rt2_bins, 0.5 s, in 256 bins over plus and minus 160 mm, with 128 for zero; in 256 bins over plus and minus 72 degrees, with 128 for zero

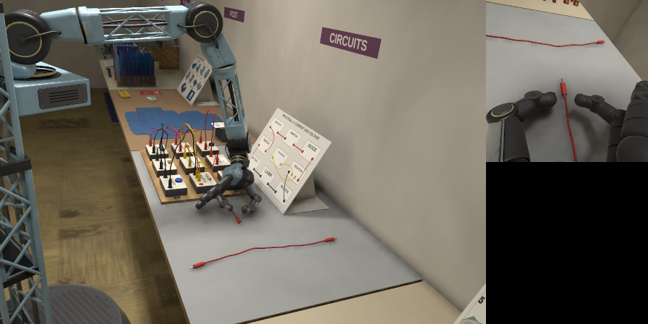R 488 -453 28, -62 -55 -56, -74 65 17, 29, tips 0 -29 158, 30 122 160, 0 23 160, -30 125 157. Base. Camera -431 -1201 712, 72 58 -39, 65 -75 8

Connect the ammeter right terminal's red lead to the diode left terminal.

0 120 118 119 128 128 127 221 128 129 128 128 128 128 128 128 129 128 128 129 128 128 128
